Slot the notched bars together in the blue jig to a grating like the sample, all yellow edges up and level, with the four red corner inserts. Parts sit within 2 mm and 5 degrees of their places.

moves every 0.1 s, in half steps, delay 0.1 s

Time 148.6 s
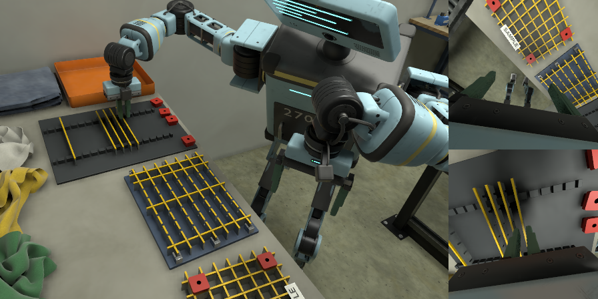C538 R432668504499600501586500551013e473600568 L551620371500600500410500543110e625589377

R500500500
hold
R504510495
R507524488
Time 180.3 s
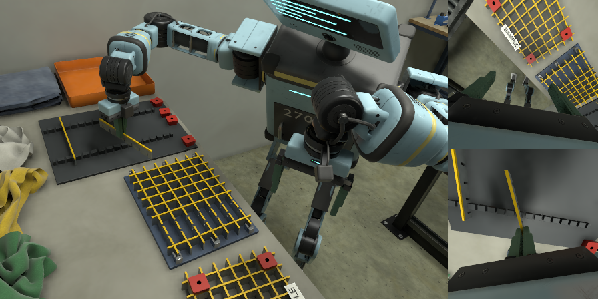C538 R442664466498600501554500584003e454607541 L551620371500600500410500543110e625589377

R566500429498462499500
R566498427501464498500e478526428
R569498426501464498500e482520418
R567498425500462500500
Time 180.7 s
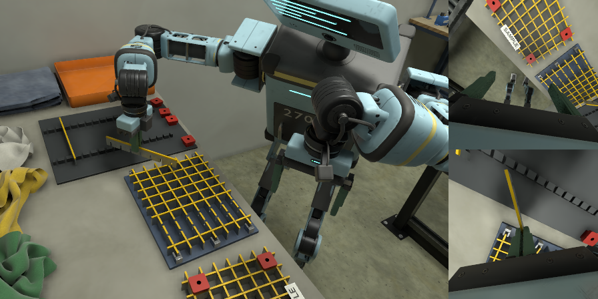C538 R456664451499600500529500596003e450612525 L551620371500600500410500543110e625589377

R569500426500462500500
R566498427498464499500
R566498427498464499500
R566498427500464500500
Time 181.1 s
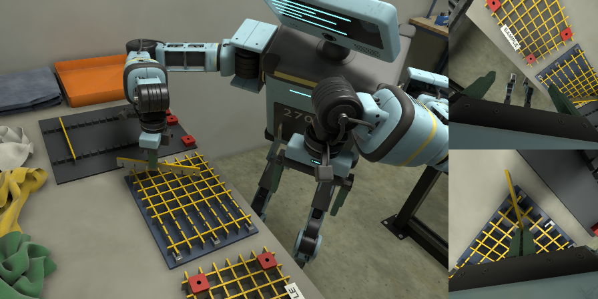C538 R471664434499600500501500600003e449618505 L551620371500600500410500543110e625589377

R568500428500464500500e513508404
R568500428498464499500
R568498428498464499500
R566498429500464500500
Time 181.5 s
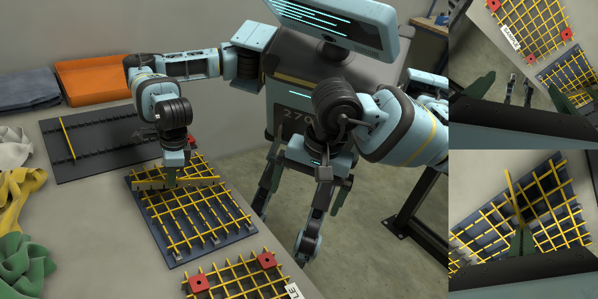C538 R486664418499600499473501596003e453620484 L551620371500600500410500543110e625589377

R563502430500464500500
R551506445500472500500
R532508465498482499500
R515506484498492499500
